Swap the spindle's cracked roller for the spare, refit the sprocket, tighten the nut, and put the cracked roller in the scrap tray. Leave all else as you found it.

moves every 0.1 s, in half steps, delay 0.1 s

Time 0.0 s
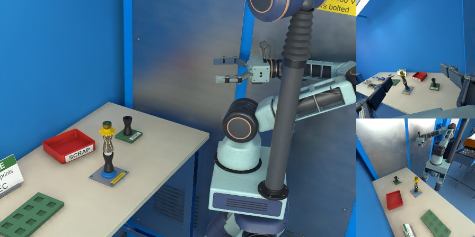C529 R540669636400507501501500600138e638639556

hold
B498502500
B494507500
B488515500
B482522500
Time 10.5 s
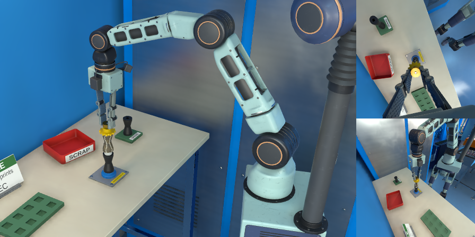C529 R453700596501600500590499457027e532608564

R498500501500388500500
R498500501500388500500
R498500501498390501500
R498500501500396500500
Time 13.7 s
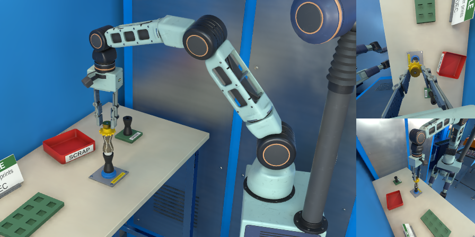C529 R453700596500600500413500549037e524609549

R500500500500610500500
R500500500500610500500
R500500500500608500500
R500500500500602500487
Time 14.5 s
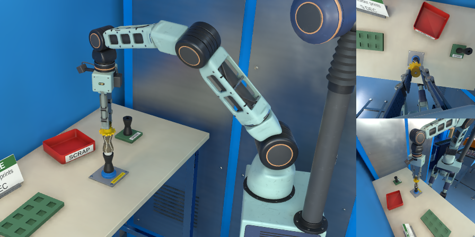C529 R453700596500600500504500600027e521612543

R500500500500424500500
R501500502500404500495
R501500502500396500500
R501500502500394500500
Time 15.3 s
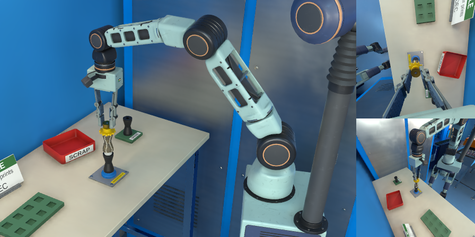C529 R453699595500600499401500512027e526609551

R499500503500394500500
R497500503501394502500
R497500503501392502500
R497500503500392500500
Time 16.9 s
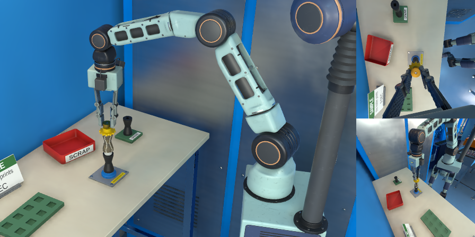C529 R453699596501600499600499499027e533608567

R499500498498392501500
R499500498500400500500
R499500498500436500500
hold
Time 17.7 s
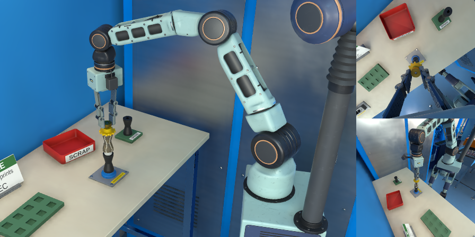C529 R453699596501600500578500563027e534609571

R500500500500504500510
R500500500500516500500
R500500500500552500500
R500500500500590500500
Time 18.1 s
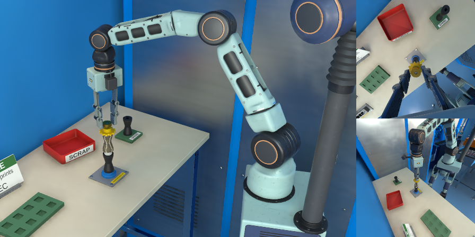C529 R453699596501600499588500547037e534609570

R500500500500606500500
R500500500500608500500
R500500500500610500500
R500500500500610500500
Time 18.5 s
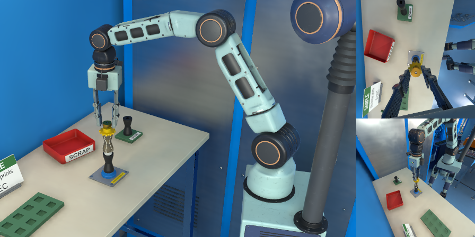C529 R453699596500600499595499468037e533608566

R500500500500608500500
R500500500500610500500
R500500500500610500500
R500500500500608500500
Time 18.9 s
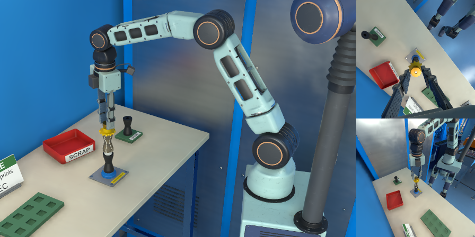C529 R453699596500600499541499409037e531608562

R500500500500610500500
R500500500499610498500
R500500500499610498500
R500502500500608500500
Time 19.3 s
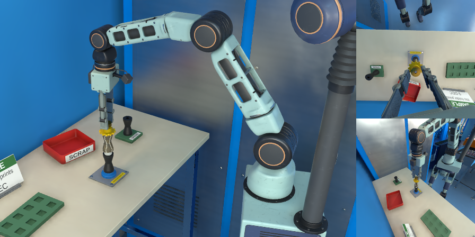C529 R453699596500600499459499409037e529608558

R499500498500608500500
R500500500500610500500
R500500500500610500500
R500500500500608500500
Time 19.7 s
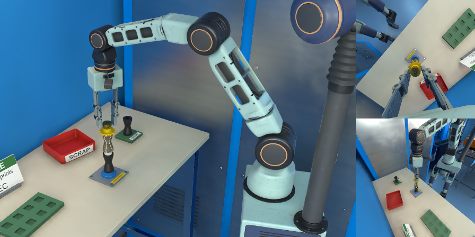C529 R453699596500600499405500468037e527608554

R500500500500610500500
R500502500500612500500
R500502500500610500500
R500500500500608500500
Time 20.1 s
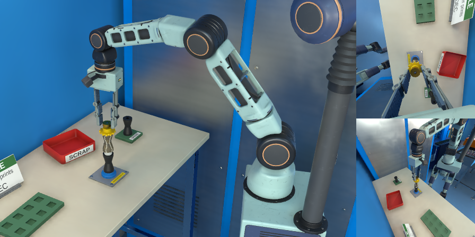C529 R453700596500600500413500550037e525609549

R500500500500608500500
R500500500500608500500
R500500500499608498500
R500500500499604498486
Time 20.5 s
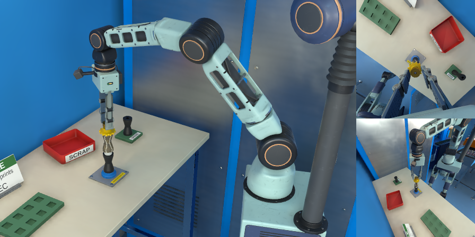C529 R453700596500600499467500594037e523610546

R500500500500570500500
R499500498500528500500
R500500500502488499500
R500500500500454500500
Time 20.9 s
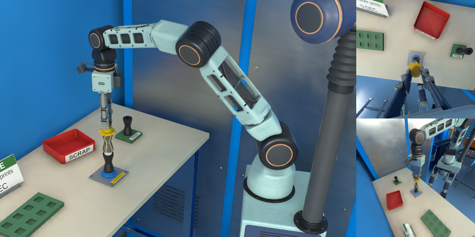C529 R453700596501600500504500600027e521611543

R500500500500424500495
R501500502500404500500
R501500502500396500500
R501500502500394500500
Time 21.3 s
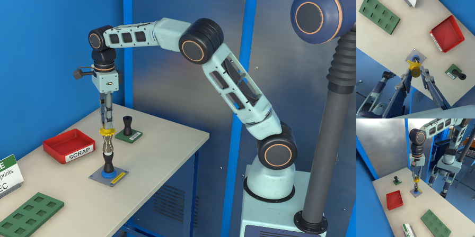C529 R453700595501600500441500581027e523610547

R501500502500392500500
R499500503500392500500
R499500503500392500500
R499500503500394500500
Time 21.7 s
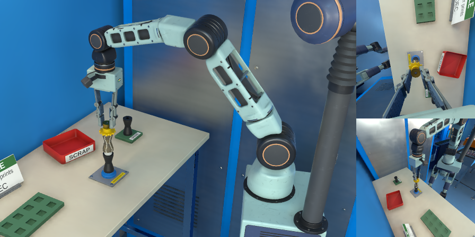C529 R453699595500600500401500513027e526608551

R499500503500392500500
R497500503500392500500
R497500503500392500500
R497500503500394500500
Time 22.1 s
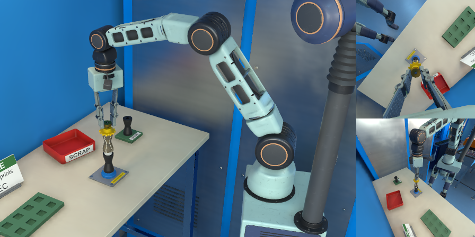C529 R454699595500600500417500444027e528608554

R497500503500392500500
R497500503500392500500
R496500502500394500500
R496500502500392500500
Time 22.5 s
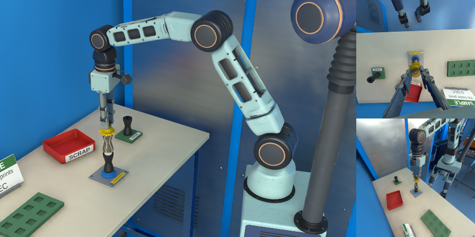C529 R454699595501600500493500400027e530608560

R496500502498394501500
R496500502499394503500
R496500502499392503500
R496500500500394500500
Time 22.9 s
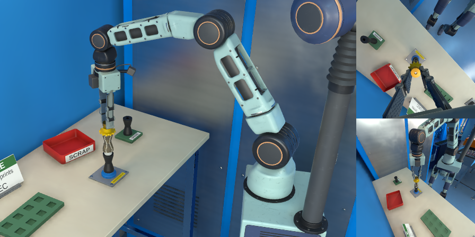C529 R454699596500600499560499420027e531608563

R496500500500394500500
R497500499498392501500
R497500499498392501500
R497500499498394501500
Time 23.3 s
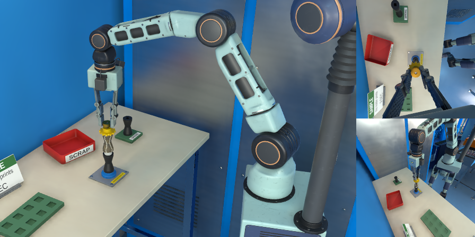C529 R453699596501600500600499499027e533608568

R497500499498392501500
R499500498498400501500
R500500500500440500500
R500500500500478500500
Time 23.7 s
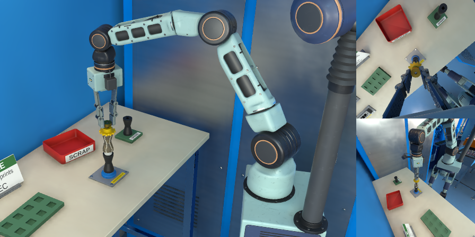C529 R453699596501600500579499561027e534609571

hold
hold
R500500500500504500510
R500500500500516500500
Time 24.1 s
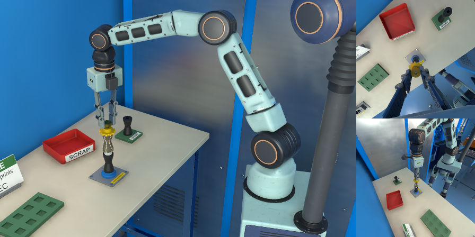C529 R453699596501600500579500562027e535609571

R500500500500552500500
R500500500500590500500
R499500498500606500500
R500500500500610500500
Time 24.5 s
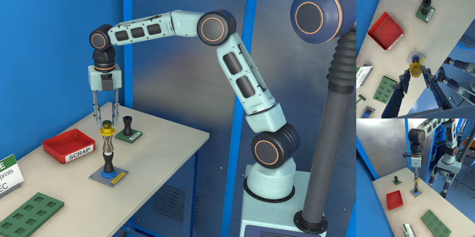C529 R453699596501600499598499520037e534609570

R500500500500610500500
R500500500500610500500
R500500500500608500500
R500500500500608500500
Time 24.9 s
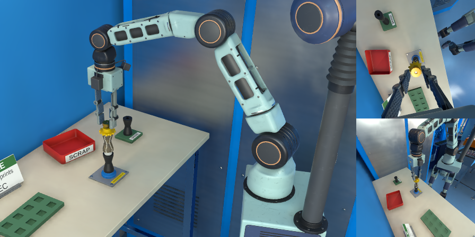C529 R453699596500600499574499433037e532608564

R500500500500610500500
R500500500500608500500
R500500500500612500500
R500500500499612498500
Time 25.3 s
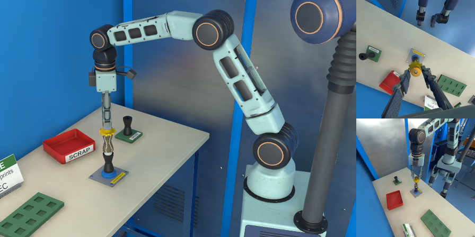C529 R453699596500600499499499400037e530607560

R500500500499608498500
R500500500500608500500
R500500500500610500500
R500500500500610500500
